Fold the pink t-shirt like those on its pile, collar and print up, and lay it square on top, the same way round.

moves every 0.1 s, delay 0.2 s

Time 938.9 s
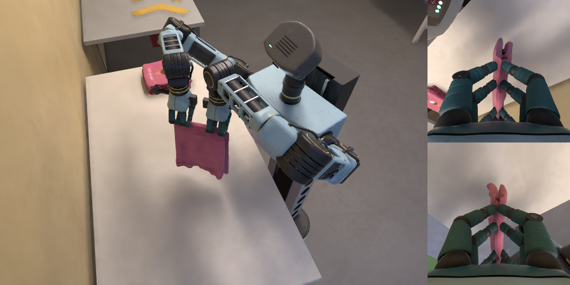C552 R473682416500600499533501594000t518490629i519505627m481508628r481491629e464648488 L502682405500600500468500405003t519510628i519491628m481491629r481509628e548635344

R512497517501510500500m500470480 L507498507501510500500
R511497516500509499500 L507498506500509500500
R510498515500509499500 L506498506500509500500
R510498514500508500500 L506498507500509500500
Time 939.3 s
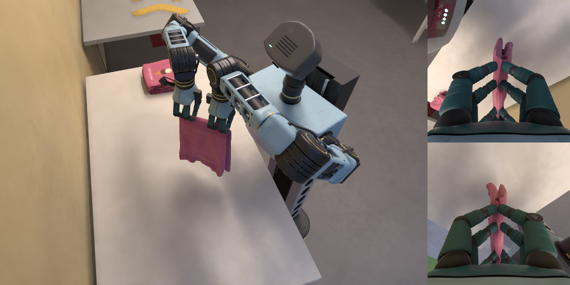C552 R477681422500600500545500590000t518490629i519505627m481508628r481491629e466648493 L504681408500600501456501410003t519510628i519491628m481491629r481509628e547635345

R510498513501508500500 L505498506500508500500
R509498512501507500500 L505499505500508500500
R509498511501507500500 L505499505500507500500r500470480
R508499510500506500500 L505499504500506500500
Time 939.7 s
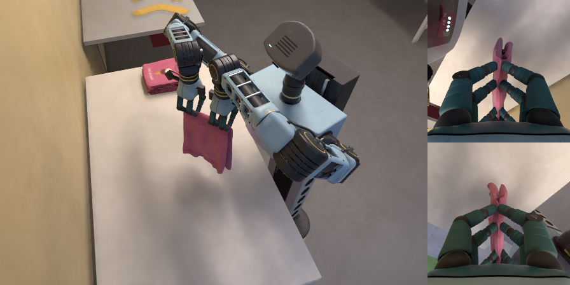C552 R480681427500600500553500585000t518490629i519505627m481508628r481491629e467650498 L505681410500600501447501415003t519510628i519491628m481491629r481509628e547635346

R507499508500505500500 L504498504500505500500
R506499507500504500500 L503499503500504500500
R505498506501504500500 L503499503500504500500
R504499504
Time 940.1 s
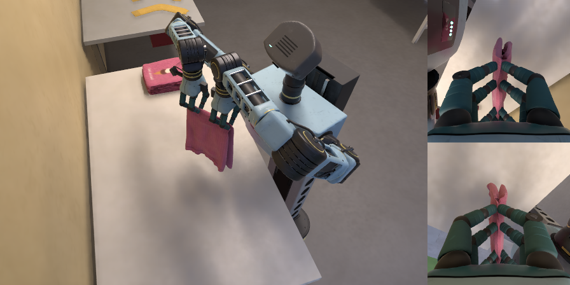C552 R482680430500600500559500581000t518490629i519505627m481508628r481491629e468651501 L506680412500600500441501419003t519510628i519492628m481491629r481509628e546636347

hold
hold
hold
hold
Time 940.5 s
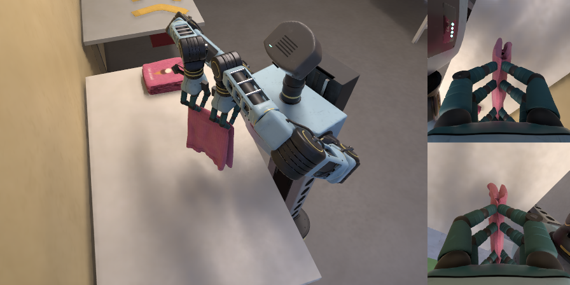C552 R483680432500600500561500579000t518490629i519505627m481508628r481491629e468651502 L507680413500600500439501421003t519510628i519492628m481491629r481509628e546636347

hold
hold
hold
B500497498
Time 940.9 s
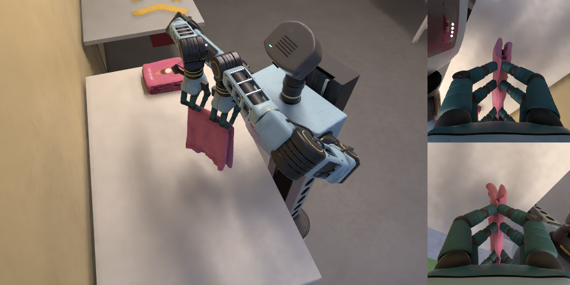C552 R482680432500600501561500579000t518490629i519505627m481508628r481491629e468651502 L507680413500600500439501421003t519510628i519492628m481491629r481509628e546636347

B499491493
B498483487
B496475482
B495468477
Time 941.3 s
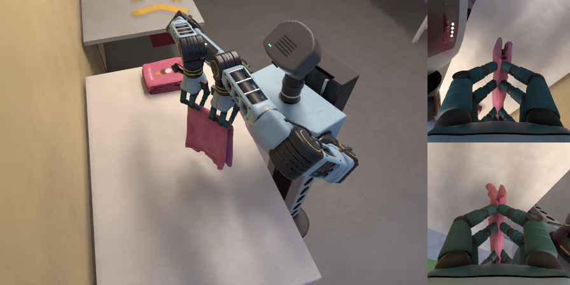C552 R482680434500600501562499578000t518490629i519505627m481507628r481491629e468651504 L506680415500600501438501421003t519510628i519492628m481491629r481509628e544636349

B495462472
R501499502499500500500 B494457467
B492452463
B491447460
